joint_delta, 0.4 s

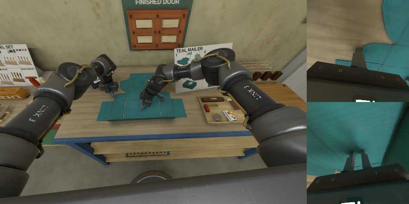R joints 87 5 -118 73 -37 12 77, 575 27 18, 2 43 -90, -100 5 0, 20. L joints 85 0 -137 28 -60 35 -58, 685 230 12, 1 4 -100, -13 -99 -4, 0. Torso joints 751. Base. Camera 121 -8 620, 62 -6 -78, -9 -100 0

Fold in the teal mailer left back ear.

R486489492475503506493501 L514597660681509279525501 T499 B500500500
